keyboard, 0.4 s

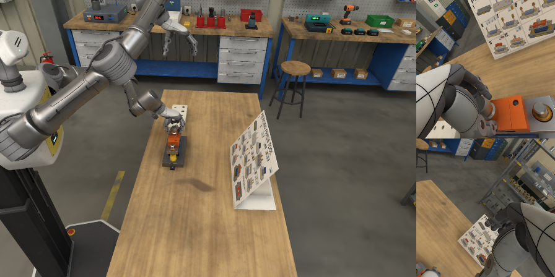R -107 458 1139, 0 100 0, 97 0 24, 104, tips 9 -10 133, 25 112 135, 7 113 135, -11 113 131. L -145 882 1143, 1 100 0, -93 0 -37, 38, tips 14 -24 134, 26 -78 135, 7 -78 135, -11 -44 72. Base. Camera 1031, 2 63 78, 100 -3 0

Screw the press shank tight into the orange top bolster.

L> x8 thumb 1 -4 0 index 0 5 0 middle 0 4 0
